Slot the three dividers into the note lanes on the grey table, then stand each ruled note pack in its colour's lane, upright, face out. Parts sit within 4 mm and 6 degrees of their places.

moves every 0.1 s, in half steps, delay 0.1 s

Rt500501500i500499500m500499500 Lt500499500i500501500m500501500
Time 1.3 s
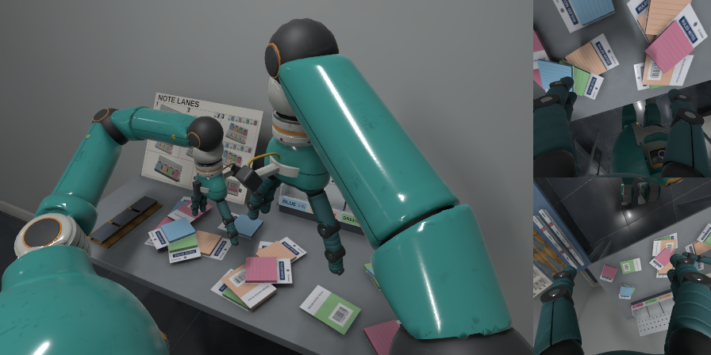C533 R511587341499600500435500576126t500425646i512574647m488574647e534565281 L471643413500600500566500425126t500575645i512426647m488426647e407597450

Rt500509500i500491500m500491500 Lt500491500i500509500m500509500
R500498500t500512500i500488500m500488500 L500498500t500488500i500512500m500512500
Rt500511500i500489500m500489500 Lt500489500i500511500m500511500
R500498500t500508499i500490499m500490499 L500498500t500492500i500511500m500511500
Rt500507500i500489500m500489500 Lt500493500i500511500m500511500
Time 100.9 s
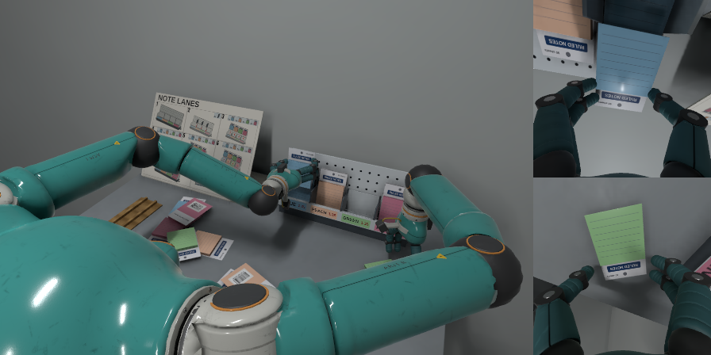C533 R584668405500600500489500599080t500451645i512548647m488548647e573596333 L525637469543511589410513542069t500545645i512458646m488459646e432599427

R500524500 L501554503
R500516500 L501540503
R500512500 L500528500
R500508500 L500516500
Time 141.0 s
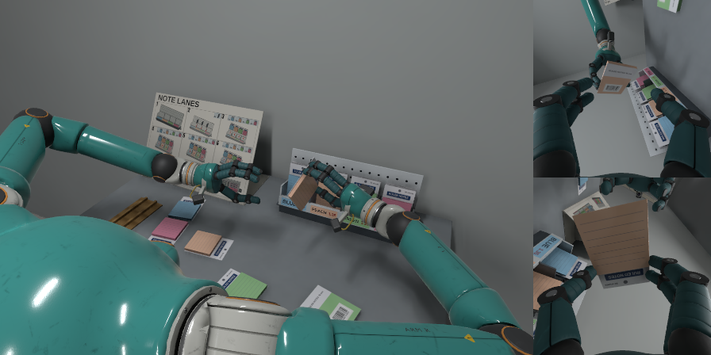C533 R531622428436498576465412469069t500456646i512543647m488542647e575614310 L491629429597514481493595530081t500550646i512452647m488451647e365592436

R522508549512556457500 L444522548516470539500
R521508548508554457500 L450518546528478551500e470488485
R519508547503552458500 L452516547536486563500e497458497
R518510549498552455500 L448524549534492572500
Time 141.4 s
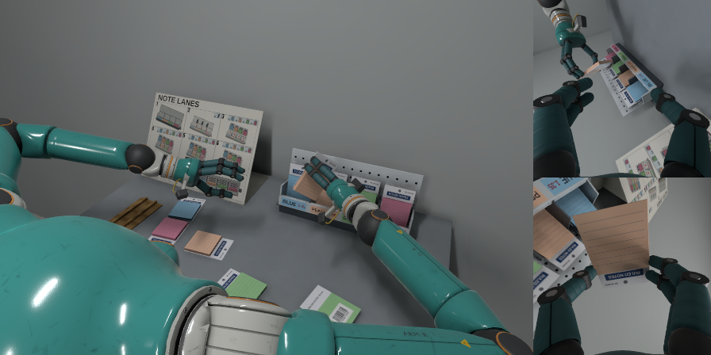C533 R537624439473505596429432483069t500456646i512543647m488542647e574617312 L478634440591542507459584536081t500550646i512452647m488451647e351594431

R520516550493552456500 L443528556528492571500
R519518552489552454500 L436534568517488573500
R519524552483552453500 L428544576504480571500
R518526549483546460500 L424548580490476568500
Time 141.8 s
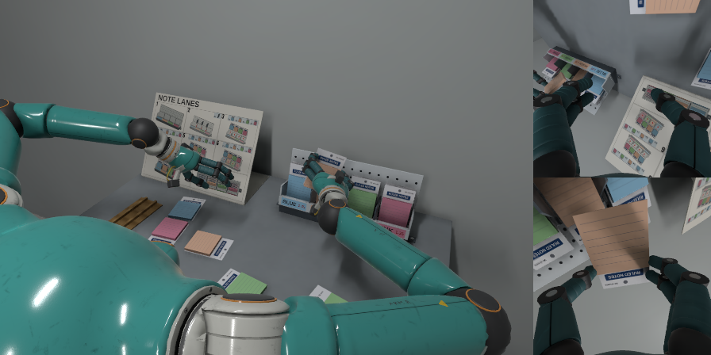C533 R542627450513511598409461517069t500456646i512543647m488542647e572616329 L464641453557579524422542545081t500550646i512452647m488451647e357583433

R517528542486534472500 L426552579477472558500
R513522530492520483500 L433556569469472546500
R506512516497510492500 L441558561465472535500
R504506506 L455560548468476523500e548526514
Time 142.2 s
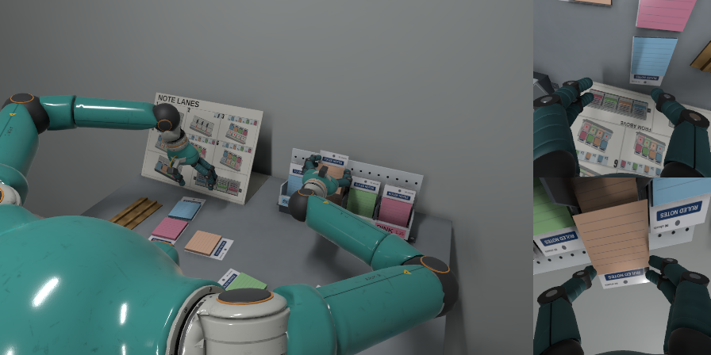C533 R546633459541514590411486543069t500456646i512543647m488542647e564618346 L447652470513598517404509525081t500550646i512451647m488451647e369583437

L473560532479484513500
L486548518489492506500
R500498500500500500500 L493526506
L499510502499498502500
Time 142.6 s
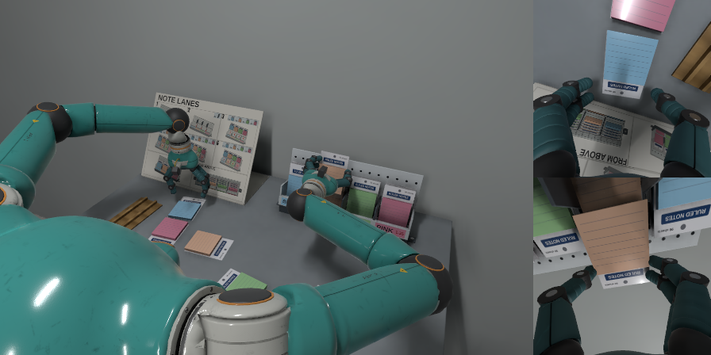C533 R546634460543514589411486544069t500456646i512543647m488542647e564619347 L440664477500600500401500512081t500550646i512451647m488451647e377589439

hold
hold
L500500500
hold
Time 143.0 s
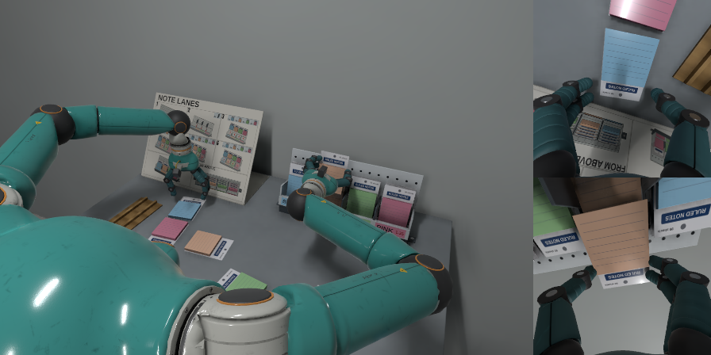C533 R546634460543514589411487544069t500456646i512543647m488542647e563619347 L440666477499600499401499511081t500550646i512451647m488451647e378590439

hold
R500518496512500492500 L498512499
R496538494523500486500 L497524501
R497558497517498490500 L499532502
R499558502508498497500e485534495 L499526502
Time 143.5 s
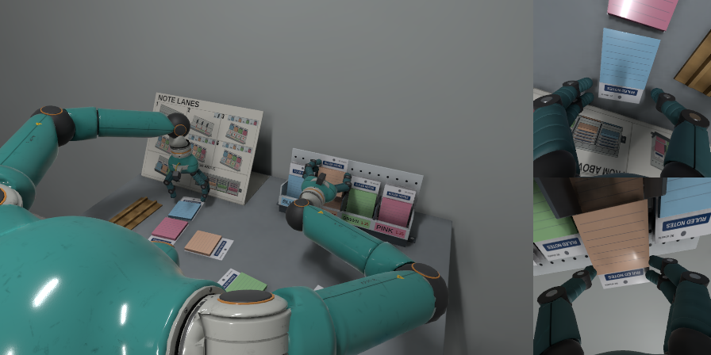C533 R546638459543504590411488543069t500456646i512543647m488542647e562625346 L439668477499600499401499511081t500550646i512451647m488451647e377591439

R502554501 L498524499
R500542500 L501518498
R500530500 L501514498
R500516500 L500506500
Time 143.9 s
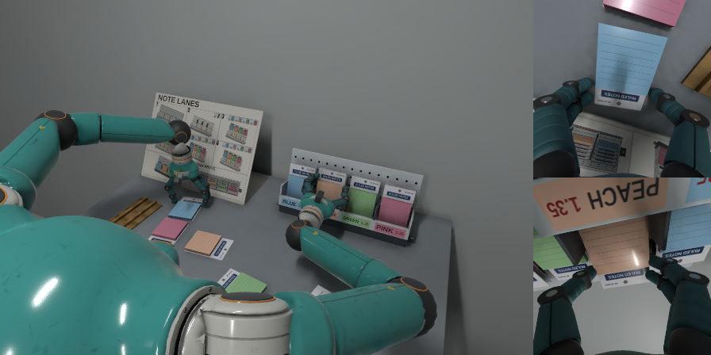C533 R546649460542500591410487542069t500456646i512543647m488542647e559631345 L439673477499600499401500511081t500550646i512451647m488451647e378594439

R500506500
hold
hold
Rt500509499i500492499m500493499 Lt500495500i500504500m500504500
Rt500503500i500497500m500498500 Lt500487500i500512500m500512500
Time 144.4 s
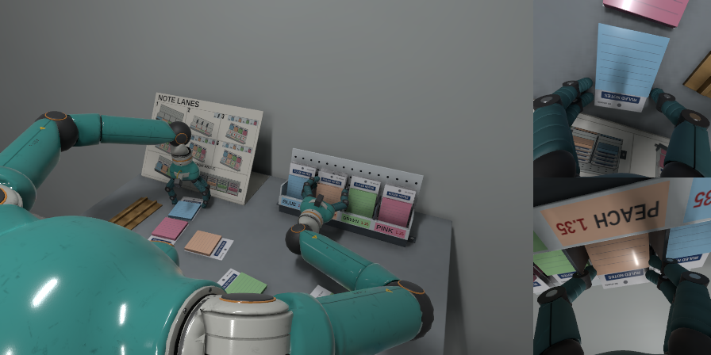C533 R546650460542500591410487542069t500456646i512543647m488542647e558632345 L439674477500600499401500511081t500550646i512451647m488451647e378594439

Rt500499500i500501500m500501500
Rt500498500i500502500m500502500 Li500512500m500512500
Rt500497500i500503500m500504500 Lt500502500i500501500m500501500
Rt500497500 Lt500497500i500503500m500503500
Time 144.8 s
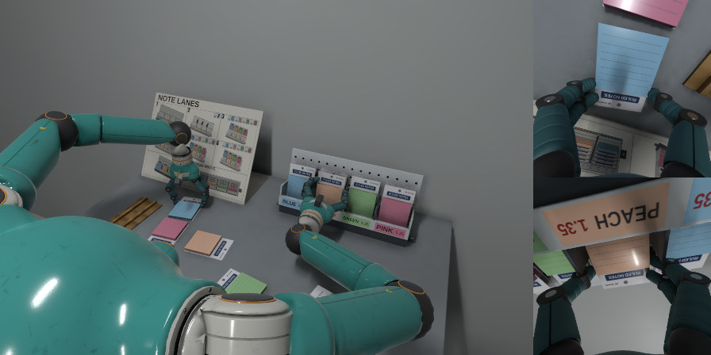C533 R546651459542501591410488542074t500454646i512545647m488543647e558633345 L439674477499600499401500511070t500546646i512457647m488459647e378594439

Lt500492499i500506499m500506499
Rt500498500 Lt500488499i500508499m500507499
Rt500498500 Lt500489499
Lt500488499i500510499m500510499
Rt500498500 Lt500488499
hold
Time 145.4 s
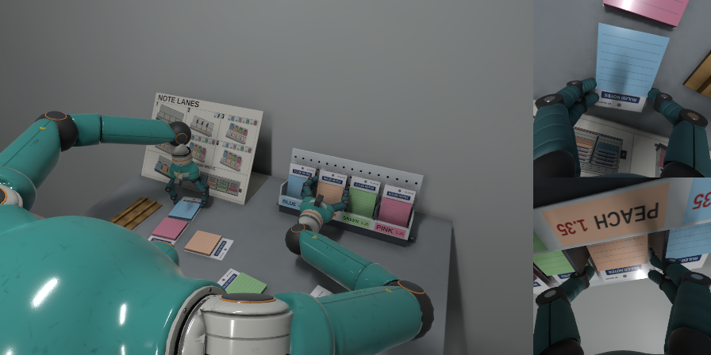C533 R546651460542501591410488542077t500452646i512547647m488545647e558632345 L439674477500600499401500511070t500545645i512457647m488459647e378594439

hold
R498498495 L500498500
R493494486 L500486500
R484484467 L507456499505500498500
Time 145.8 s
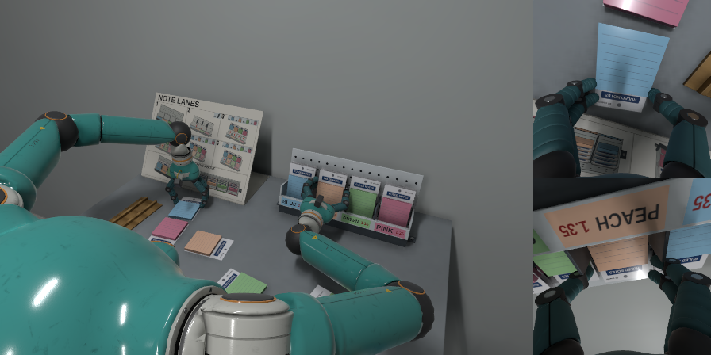C533 R546651459542501591410487542079t500450646i512547647m488545647e559633344 L439674477499600499401500511069t500545645i512458647m488459647e378594439

R478472445t500501500m500502500 L520428494513500495500
R491452426t500502500e534472456 L553416484527504488500e490448493
R509434419e545454446 L584420473540508483500
R529424428e546442439 L601426468551508478500
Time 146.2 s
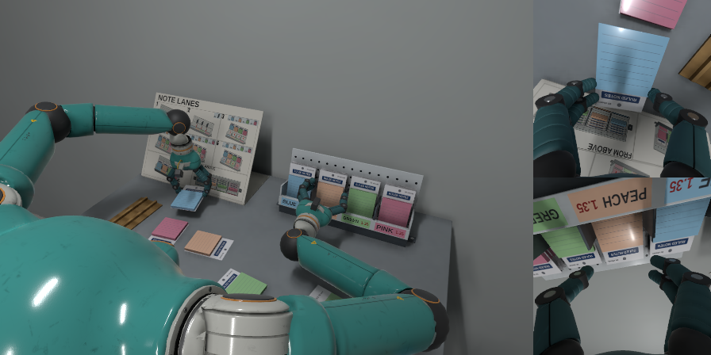C533 R543644448542501591410487542079t500451646i512547647m488547647e563630338 L445661476504599511401503513069t500545645i512458647m488459647e376587438

R541426439e541438439 L608438466554508476500
R539434451e532442446 L615440467557508474500
R523454462e520456459 L614448469558508477500
R512470477 L619448471560508478500
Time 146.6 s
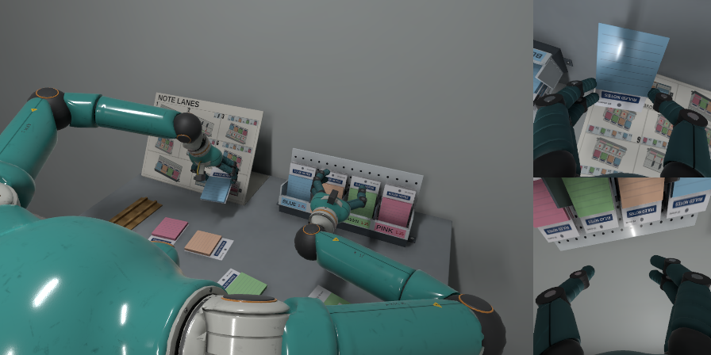C533 R550629434542501591410487542078t500452646i512547647m488547647e573617325 L469646470522585548403513522069t500545645i512458647m488459647e383580438

R505488489 L620454474558506477500
L621462476560504478500
L622464481559504480500
R500500500 L624472486555504483500e621536467
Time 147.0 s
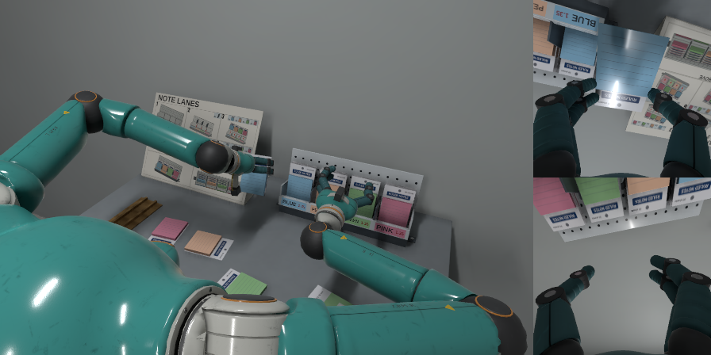C533 R551625430542501591410487542078t500452646i512547647m488547647e574613321 L496634465537551578407516534069t500545645i512458647m488459647e404583437

L613484496548502484500e611538459
L585502511533502490500e579536464
R500500500 L551518522515502496500e544532478
L523518523505500498500
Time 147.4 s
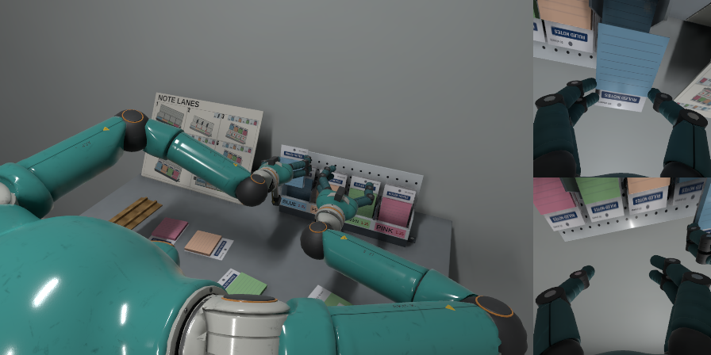C533 R552625430542501591410487542078t500452646i512547647m488547647e574613321 L520630463543518589410513541069t500545645i512458647m488459647e428590430

L506512516503500499500
L501504507
hold
hold
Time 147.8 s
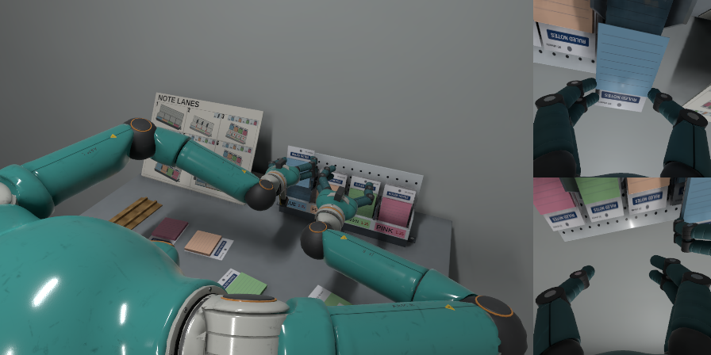C533 R551625430542501591410487542078t500452646i512547647m488547647e574613321 L523632467544514589410513542069t500545645i512458647m488459647e430594428

hold
hold
L500518504505500498500
L501536507508500497500
L502554505505500498500
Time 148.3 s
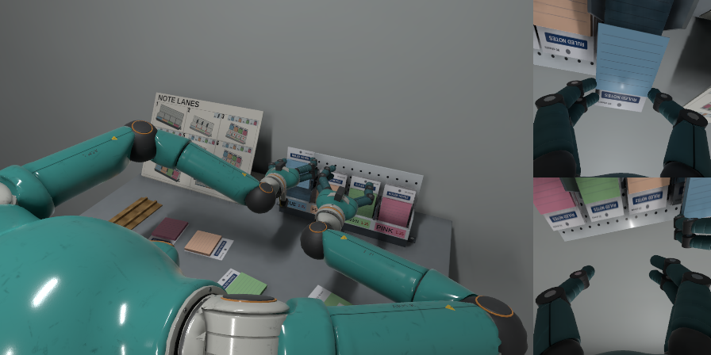C533 R552625430542501591410487542078t500452646i512547647m488547647e574613321 L523635467544512589410513542069t500545645i512458647m488459647e431595428

L503558503
L501554503e514532488
L502542501e511524490
L502526501
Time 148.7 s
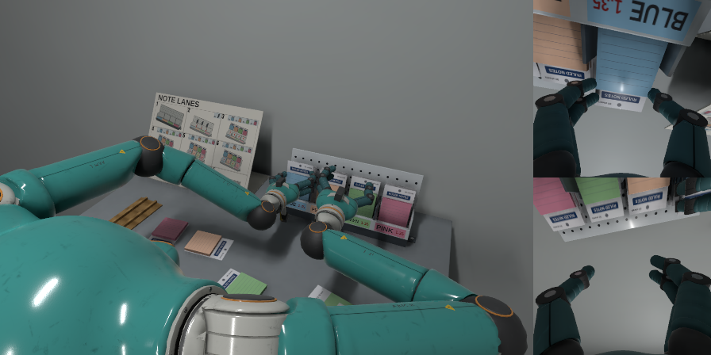C533 R552625430542501591410487542078t500452646i512547647m488547647e574613321 L524646468544510589410513543069t500545645i512458647m488459647e433604426

L500518500
hold
hold
L498502499
hold
